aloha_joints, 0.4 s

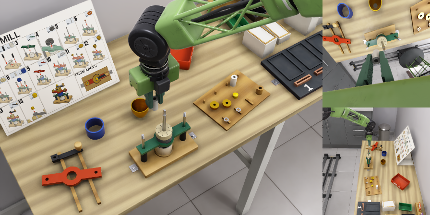R joints -9 40 88 0 52 38, 917 129 238, 0 0 -100, -49 -87 0, 18. Torso joints 664. Base. Camera 576 704 1099, 30 -53 -79, -87 -50 1
[-0.149, 0.691, 1.543, 0.000, 0.906, 0.657, 0.17, 0.664, 0.000, 0.000, 0.000]

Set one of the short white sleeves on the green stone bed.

[-0.194, 0.757, 1.538, 0.011, 0.845, 0.668, 0.12, 0.664, 0.000, 0.000, 0.000]
